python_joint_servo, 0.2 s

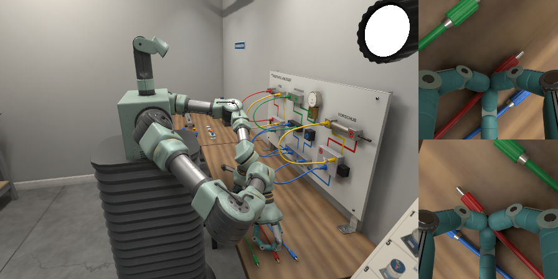R joints 51 60 -73 122 101 -138 16, 382 -408 4, 4 -47 -88, -7 88 -47, 3, tips 0 -10 133, 9 4 132, -7 3 131. L joints 86 -14 -116 85 127 -112 40, 388 -42 3, 5 46 -88, 9 88 47, 3, tips 0 11 133, 8 -3 131, -9 -3 131. Torso joints 398. Base. Camera 95 -955 610, 16 92 -35, 98 -18 -4
right.servo_j([0.897, 1.051, -1.276, 2.122, 1.771, -2.417, 0.276])
right.gripper.move(0.003)
right.move_thumb(0.000, -0.010, 0.133)
right.move_index(0.009, 0.004, 0.132)
right.move_middle(-0.007, 0.003, 0.131)
left.servo_j([1.503, -0.244, -2.033, 1.478, 2.209, -1.960, 0.704])
left.gripper.move(0.003)
left.move_thumb(0.000, 0.011, 0.133)
left.move_index(0.008, -0.003, 0.131)
left.move_middle(-0.009, -0.003, 0.131)
torso.move(0.398)
base.move(0.000, 0.000, 0.000)

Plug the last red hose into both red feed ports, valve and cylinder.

right.servo_j([0.939, 1.057, -1.293, 2.143, 1.827, -2.444, 0.313])
right.gripper.move(0.016)
right.move_thumb(0.000, 0.011, 0.114)
right.move_index(-0.017, -0.010, 0.104)
right.move_middle(0.017, -0.010, 0.106)
left.servo_j([1.532, -0.248, -2.024, 1.489, 2.240, -1.965, 0.708])
left.gripper.move(0.016)
left.move_thumb(0.000, -0.008, 0.115)
left.move_index(-0.017, 0.010, 0.105)
left.move_middle(0.017, 0.010, 0.105)
